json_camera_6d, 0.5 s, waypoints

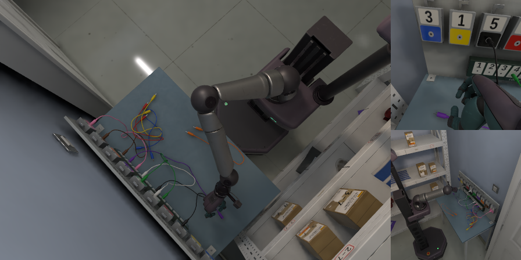R 99 372 1357, 27 56 78, -86 50 -7, 8, tips 17 30 107, 18 64 107, 7 44 74, -10 40 66, -21 39 60. Base. Camera 1497, 0 -15 -99
{"arm": {"position": [0.099, 0.372, 1.357], "rotation": [0.431, 0.659, -0.617, -0.863, 0.502, -0.066], "gripper": 0.008, "thumb": [0.017, 0.030, 0.107], "index": [0.018, 0.064, 0.107], "middle": [0.007, 0.044, 0.074], "ring": [-0.010, 0.040, 0.066], "little": [-0.021, 0.039, 0.060]}, "base": [0.000, 0.000, 0.000]}

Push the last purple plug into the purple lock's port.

{"arm": {"position": [0.108, 0.387, 1.423], "rotation": [0.494, 0.614, -0.616, -0.818, 0.568, -0.090], "gripper": 0.009, "thumb": [0.017, 0.031, 0.106], "index": [0.018, 0.063, 0.107], "middle": [0.007, 0.044, 0.073], "ring": [-0.010, 0.040, 0.066], "little": [-0.021, 0.040, 0.059]}, "base": [0.000, 0.000, 0.000]}
